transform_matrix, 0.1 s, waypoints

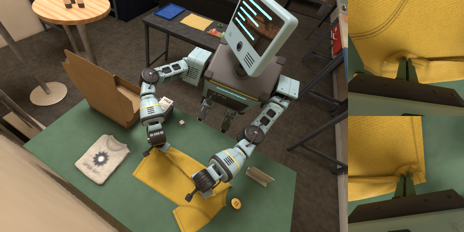R 557 -222 29, -20 0 -98, -7 -100 1, 4. L 645 58 31, -15 10 -98, -56 -83 0, 4. Base. Camera 912 -56 900, -56 -19 -81, -45 89 10
right matrix: 0.978 -0.073 -0.196 0.557 -0.073 -0.997 0.003 -0.222 -0.196 0.011 -0.981 0.029; gripper: 0.004
left matrix: 0.812 -0.564 -0.146 0.645 -0.555 -0.825 0.104 0.058 -0.180 -0.003 -0.984 0.031; gripper: 0.004
base: 0.000 0.000 0.000

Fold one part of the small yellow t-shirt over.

right matrix: 0.978 -0.073 -0.196 0.553 -0.073 -0.997 0.003 -0.221 -0.196 0.011 -0.981 0.040; gripper: 0.000
left matrix: 0.816 -0.559 -0.144 0.644 -0.549 -0.829 0.106 0.058 -0.179 -0.007 -0.984 0.030; gripper: 0.000
